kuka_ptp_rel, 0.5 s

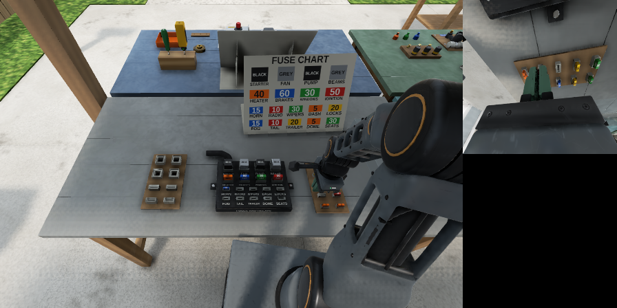R joints 10 17 134 -1 29 -107, 380 -55 72, 1 -1 -100, 99 14 1, 4. Torso joints 534. Base. Head 8 54. Camera 12 176 703, 58 8 -81, 14 -99 0

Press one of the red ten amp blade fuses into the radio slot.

PTP_REL {A1 -18.25, A2 -2.17, A3 1.77, A4 0.49, A5 0.41, A6 17.87}
GRIP(0.0)
